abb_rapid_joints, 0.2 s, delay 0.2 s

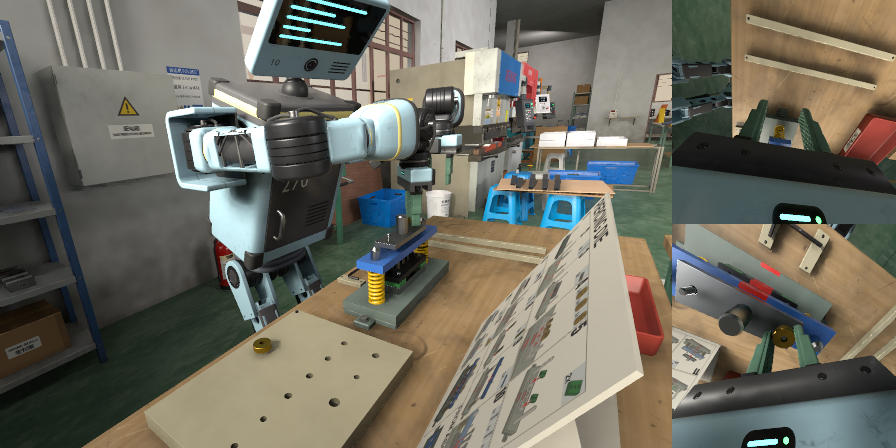R joints 110 10 -86 98 91 -94 43, 414 26 158, 0 -1 -100, -72 70 0, 29. L joints 112 58 -77 128 100 -101 -15, 373 243 212, 1 0 -100, 100 7 1, 45. Torso joints 461. Base. Camera 784 -653 377, -64 71 -28, 75 66 -6
T_ROB_R: MoveAbsJ [110.2,9.7,-86.1,98.2,91.4,-94.2,42.8], vmax, fine, tool0;
T_ROB_R: g_MoveTo 28.6;
T_ROB_L: MoveAbsJ [111.9,57.5,-76.6,127.5,100.1,-101.4,-14.7], vmax, fine, tool0;
T_ROB_L: g_MoveTo 44.7;
Set_torso [461.3];
Set_base [0.0,0.0,0.0];

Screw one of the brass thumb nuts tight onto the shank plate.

T_ROB_R: MoveAbsJ [110.7,9.6,-86.5,98.0,91.6,-94.0,95.1], vmax, fine, tool0;
T_ROB_R: g_MoveTo 0.0;
Set_base [0.0,-0.1,0.0];
